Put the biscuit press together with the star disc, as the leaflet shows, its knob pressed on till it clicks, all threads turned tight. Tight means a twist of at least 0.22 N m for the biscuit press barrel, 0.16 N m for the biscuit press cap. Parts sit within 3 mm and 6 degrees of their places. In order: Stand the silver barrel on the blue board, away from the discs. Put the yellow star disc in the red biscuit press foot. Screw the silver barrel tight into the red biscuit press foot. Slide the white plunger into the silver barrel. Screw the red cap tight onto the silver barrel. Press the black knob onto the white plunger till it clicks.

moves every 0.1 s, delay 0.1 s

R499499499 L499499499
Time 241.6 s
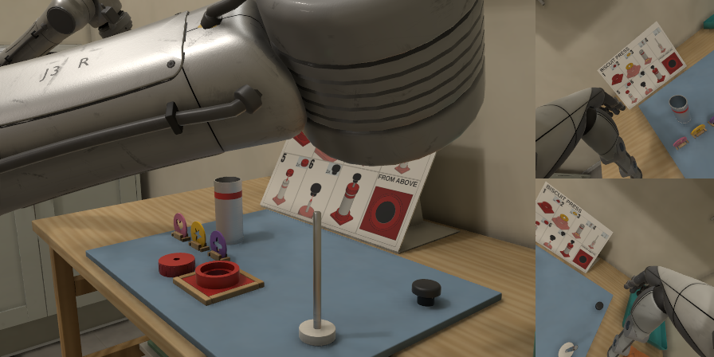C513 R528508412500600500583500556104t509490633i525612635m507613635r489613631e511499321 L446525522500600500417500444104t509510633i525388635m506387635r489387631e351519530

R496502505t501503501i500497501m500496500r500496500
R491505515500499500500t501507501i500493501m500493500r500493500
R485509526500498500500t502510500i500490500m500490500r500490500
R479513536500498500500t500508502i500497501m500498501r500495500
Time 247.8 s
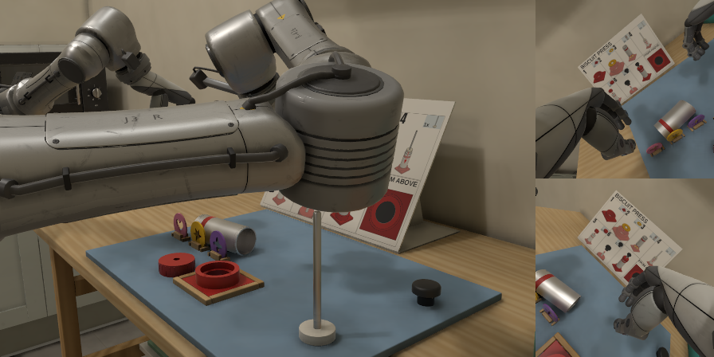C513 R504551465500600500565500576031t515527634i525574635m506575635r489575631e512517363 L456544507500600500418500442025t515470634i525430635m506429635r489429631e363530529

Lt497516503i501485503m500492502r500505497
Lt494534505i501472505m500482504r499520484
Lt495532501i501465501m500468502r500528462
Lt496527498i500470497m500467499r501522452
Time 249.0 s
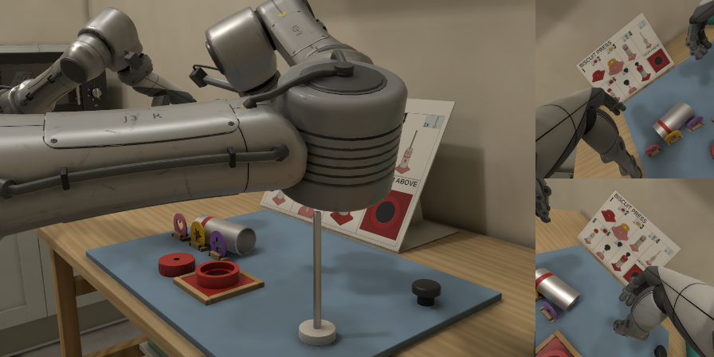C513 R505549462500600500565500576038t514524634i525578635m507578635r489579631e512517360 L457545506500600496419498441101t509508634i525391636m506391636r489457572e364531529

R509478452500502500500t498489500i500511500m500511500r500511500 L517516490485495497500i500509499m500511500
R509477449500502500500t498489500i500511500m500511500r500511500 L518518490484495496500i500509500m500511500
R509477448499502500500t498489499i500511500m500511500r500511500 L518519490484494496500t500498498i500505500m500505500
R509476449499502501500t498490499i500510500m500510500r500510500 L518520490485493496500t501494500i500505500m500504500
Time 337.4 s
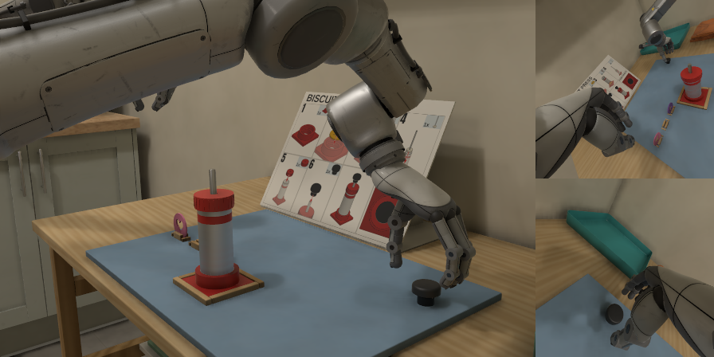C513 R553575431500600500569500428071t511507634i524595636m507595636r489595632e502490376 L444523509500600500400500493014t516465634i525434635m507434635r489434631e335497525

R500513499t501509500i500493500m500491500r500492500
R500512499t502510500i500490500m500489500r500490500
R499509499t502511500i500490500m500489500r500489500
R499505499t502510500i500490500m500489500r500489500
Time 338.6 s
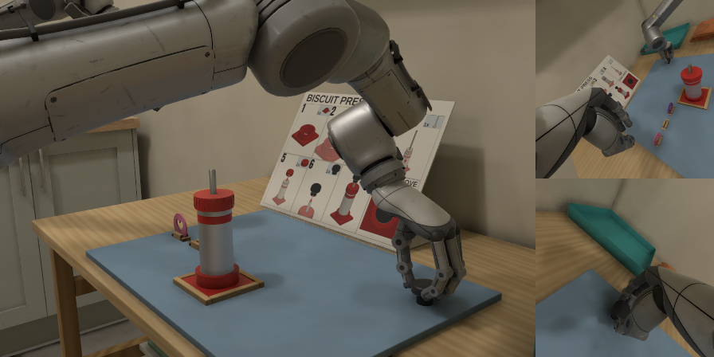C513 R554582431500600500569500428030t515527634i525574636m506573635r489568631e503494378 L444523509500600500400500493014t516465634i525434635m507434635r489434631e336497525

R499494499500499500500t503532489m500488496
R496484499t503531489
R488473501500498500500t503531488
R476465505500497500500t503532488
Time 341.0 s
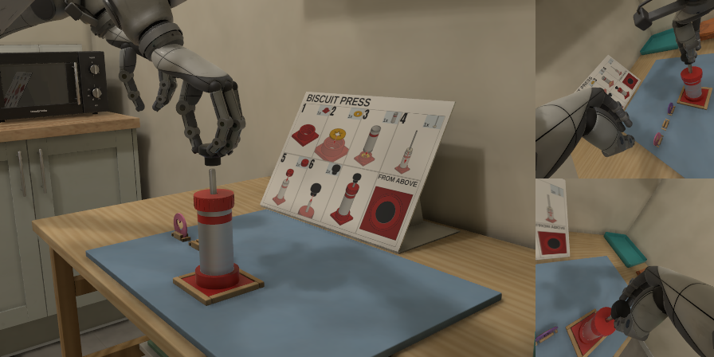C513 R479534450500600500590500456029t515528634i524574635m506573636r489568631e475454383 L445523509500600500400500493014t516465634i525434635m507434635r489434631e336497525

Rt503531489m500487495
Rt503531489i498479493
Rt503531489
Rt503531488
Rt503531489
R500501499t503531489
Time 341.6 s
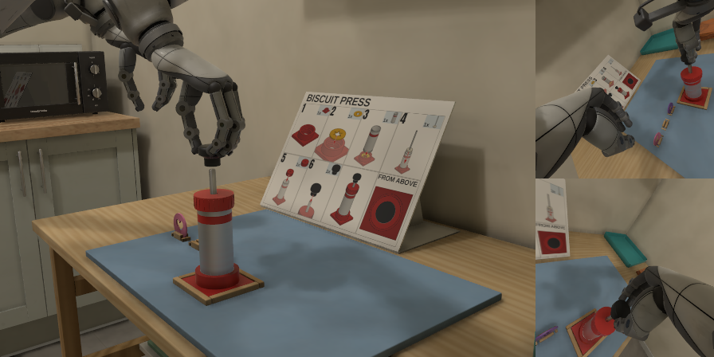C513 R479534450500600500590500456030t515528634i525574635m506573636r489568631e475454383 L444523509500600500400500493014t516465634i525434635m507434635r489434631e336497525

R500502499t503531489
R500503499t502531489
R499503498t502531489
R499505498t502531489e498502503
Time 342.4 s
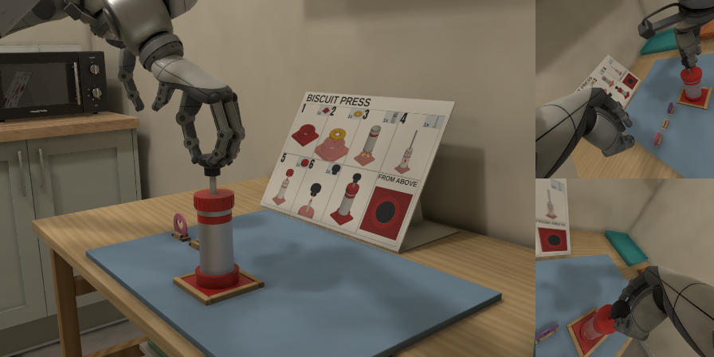C513 R478538450500600500590500456030t515528634i525574635m506573636r489568631e475455384 L444523509500600500400500493014t516465634i525434635m507434635r489434631e336498525

R500510498t502534488i498479493
R500512499500500500500t503538485i498476492m500486495
R500513499t505543481i498474491m500485495
R500513499t506545479i497473490
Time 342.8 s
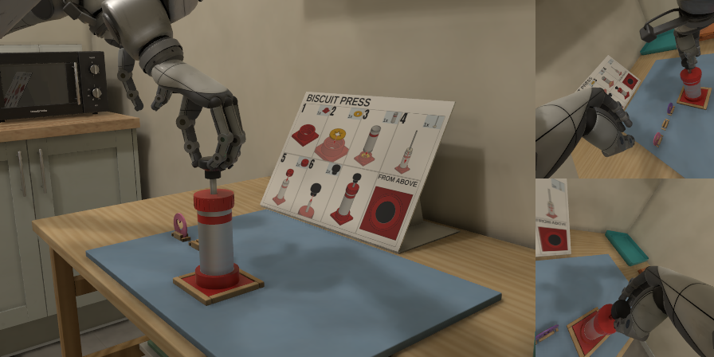C513 R478539450501600500590499456029t515527634i525574635m506573635r489568631e475456384 L444523509500600500400500493014t516465634i525434635m507434635r489434631e336498525

Rt505544480
Rt505544480
Rt505544480m499484495
Rt504535487i498479493m500488496
R500508499t501512497i499493498m500496499
R500504499t500499500i499500500m501500500
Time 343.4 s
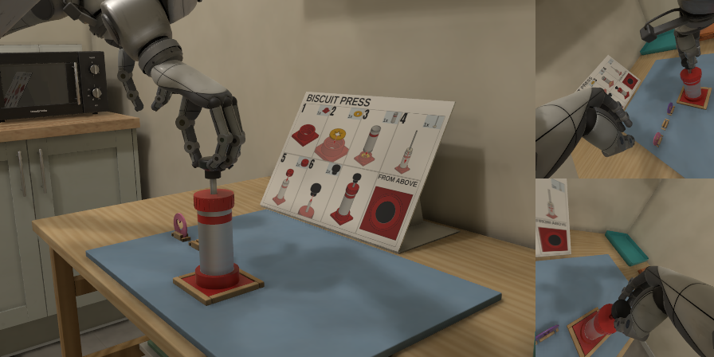C513 R478539450501600500590499456029t515528633i526574635m506573635r489568631e475456385 L444523509500600500400500493014t516465634i525434635m507434635r489434631e336498526

R501501499i499500500m500501500r500501500
R500497499i500501500r500502500
R499486498t500501500m500501500
R500474495500499500500t500499500i500503500m500503500r500504500
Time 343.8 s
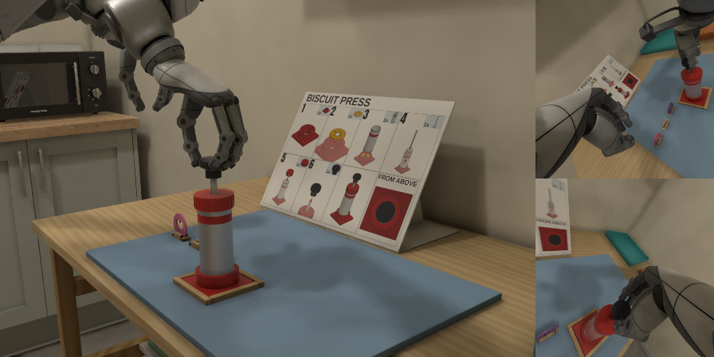C513 R479538450500600499590499456034t514525634i525576635m506575635r489569631e475456384 L445523509500600500400500493014t516465634i525434635m507434635r489434631e336498525

R506467482500494500500t499494500i500506500m500506500r500509500
R513466469500488500500t499491500i500509500m500509500r500514500
R519473458500483500500t498490500i500511500m500511500r500515500e514483444
R521482455500482500500t498490500i500511500m500511500r500513500e516489440
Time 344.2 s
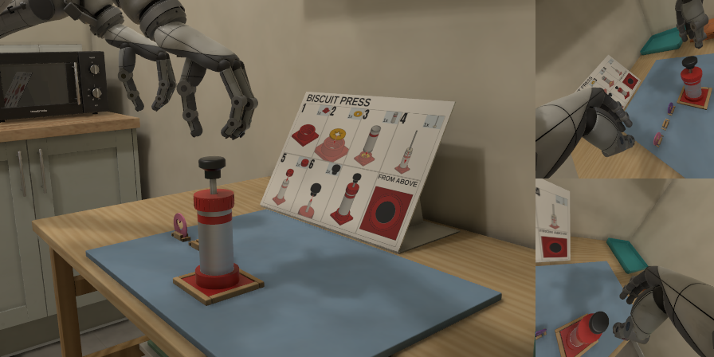C513 R482525442501600500595499467047t513519634i525583635m507583635r489581631e476450373 L444523509500600500400500493014t516465634i525434635m507434635r489434631e336498525

R520488456500482500500t498490500i500511500m500511500r500512500e517496440
R518491460500484500500t498490500i500511500m500511500r500511500e515502444
R514494469500488500500t498489500i499511500m500511500r500511500
R509497479500491500500t498489500i499511500m500511500r500511500
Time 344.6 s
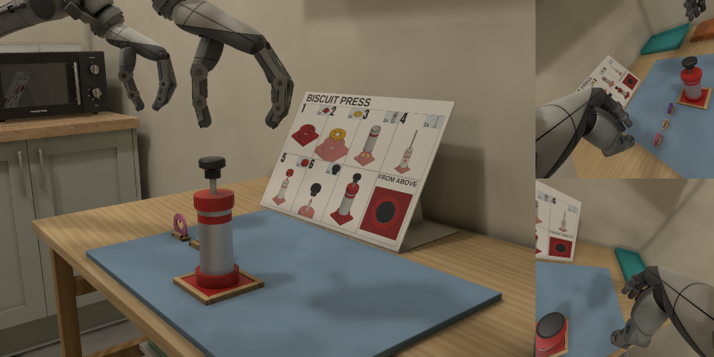C513 R491520424501600501600499492074t511507634i525597635m507597635r489596631e483447346 L445523509500600500400500493014t516465634i525434635m507434635r489434631e336497525

R504499489t498489500i500510500m500511500r500511500
R501500496499499500500t499492500i500507500r500508500
R500500499i500502500m500503500
hold
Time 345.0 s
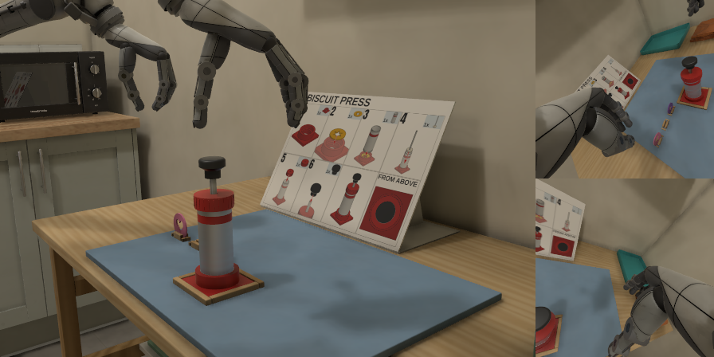C513 R493520420500600500600500498099t509494634i525610635m507609635r489609631e485448338 L444523509500600500400500493014t516465634i525434635m507434635r489434631e336498525

Lt500502500i500498500m500498500r500498500
Lt499505500i500494500m500494500r500494500
Lt499508500i500491500m500491500r500491500
Lt498510500i500489500m500490500r500489500
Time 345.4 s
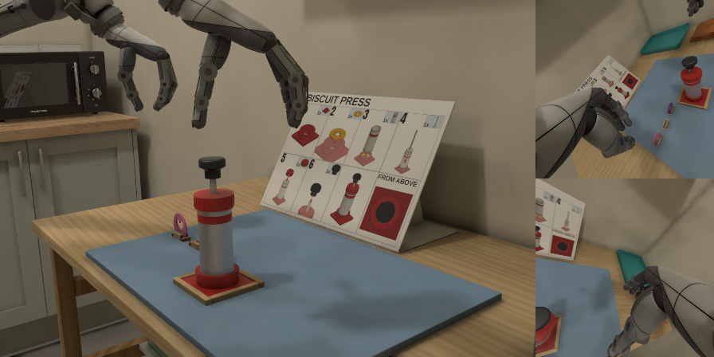C513 R493520420500600500600500498099t509493634i525609635m507609635r489609631e485448338 L444523509500600500400500493021t516468634i525431635m507431635r489430631e336497525

Lt498511500i500489500m500489500r500489500
Lt498511500i500489500m500489500r500489500
Lt498511500i500489500m500489500r500489500
Lt498511500i500489500m500489500r500489500
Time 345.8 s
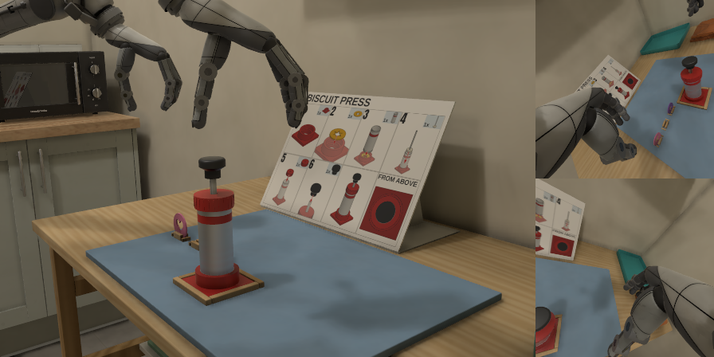C513 R493520420500600500600500498099t509493634i525609635m507609635r489609631e485448338 L444523509500600500400500493048t513481634i525417635m507417635r489416631e336498525

Lt498511500i500489500m500489500r500489500
Lt498511500i500489500m500489500r500489500
Lt498511499i500489500m500489500r500489500
Lt498511499i500489500m500489500r500489500
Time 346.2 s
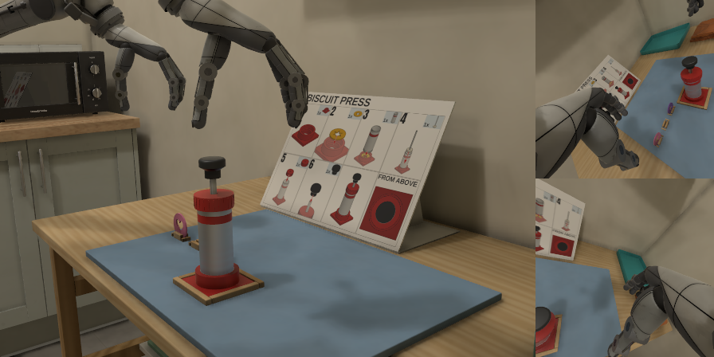C513 R493520420500600500600500498099t509493634i525609635m507609635r489609631e485448338 L444523509500600500400500493075t511494634i525403635m507403635r489402632e336498525

Lt498510500i500490500m500490500r500490500
Lt499507500i500494500
hold
hold
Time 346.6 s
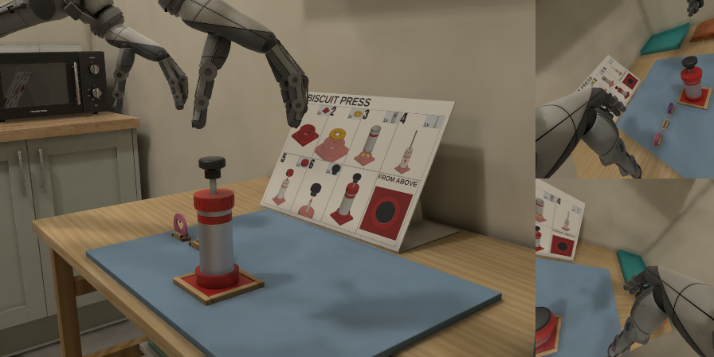C513 R493520420500600500600500498099t509493634i525609635m507609635r489609631e485448338 L444523509500600500400500493098t509506634i525391635m507392636r488391632e336498525

hold
hold
hold
hold
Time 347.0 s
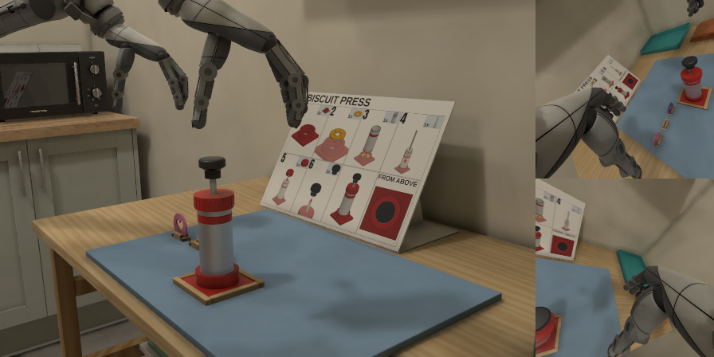C513 R493520420500600500600500498099t509493634i525609635m507609635r489609631e485448338 L444523509500600500400500493099t509506634i525391635m507391635r488391632e336498525

hold
hold
hold
hold
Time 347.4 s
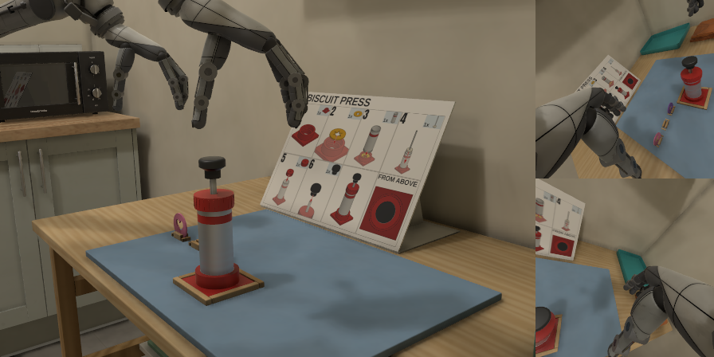C513 R493520420500600500600500498099t509493634i525609635m507609635r489609631e485448338 L444523509500600500400500493099t509506634i525391635m507391635r488391632e336498525

done
